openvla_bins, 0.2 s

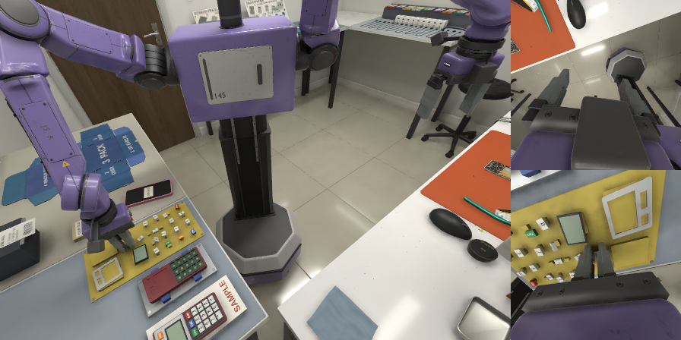R -341 198 628, 7 74 67, -86 39 -33, 13. L 446 -142 556, 7 74 67, -99 13 -3, 94. Base. Camera 559, -7 -74 -67

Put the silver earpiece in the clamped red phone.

128 128 128 128 128 128 34 128 128 128 128 128 128 255 128 128 128
